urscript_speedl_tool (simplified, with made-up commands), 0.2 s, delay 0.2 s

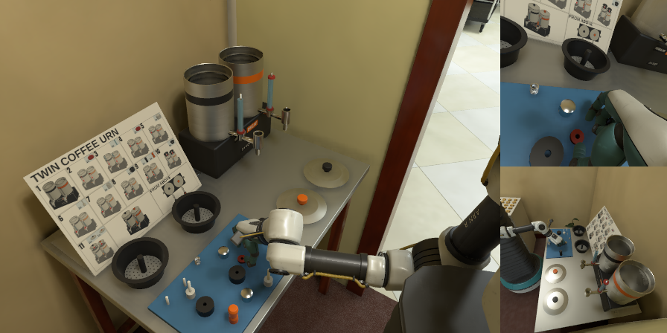R -16 801 605, -18 98 -9, -43 0 90, 21, tips 17 22 107, 17 72 108, 6 44 74, -9 40 66, -21 39 59. Base. Camera 833, 0 64 77, 100 -1 0

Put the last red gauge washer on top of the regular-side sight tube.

speedl(in_tool([-0.004, 0.000, 0.024, 0.00, 0.00, 0.00]), a=5)
rq_move(198)
set_thumb([0.000, 0.000, 0.000])
set_index([0.000, 0.000, 0.000])
set_middle([0.000, 0.000, 0.000])
set_ring([0.000, 0.000, 0.000])
set_little([0.000, 0.000, 0.000])
set_base([0.000, 0.000, 0.00])
